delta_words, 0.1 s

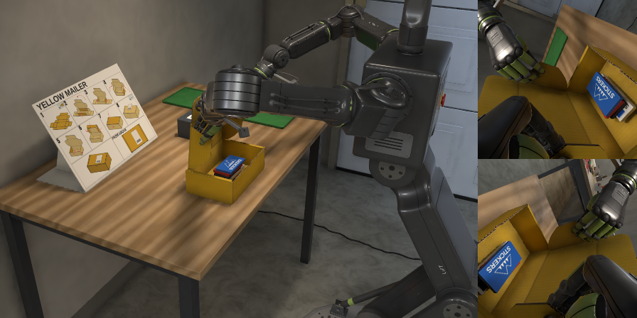R -4 667 1515, -49 85 19, -42 -4 -90, 0, tips 16 31 124, 23 44 124, 4 45 124, -13 47 122, -27 49 109. L -87 667 1338, -46 85 27, -43 5 -90, 0, tips 16 -31 124, 19 -44 123, 4 -44 124, -13 -47 122, -27 -49 109. Base. Camera 1655, 1 48 88, 100 -1 0

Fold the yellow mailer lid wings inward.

R right 7 down 6 near 3 tipaway 1 tipleft 4t502514496i497494497m500497498r500501500l500500500 L right 6 down 7 near 4 tipaway 2 tipleft 3 open 1t501487496i500506497m500502498r500499500l500499500 B500500500
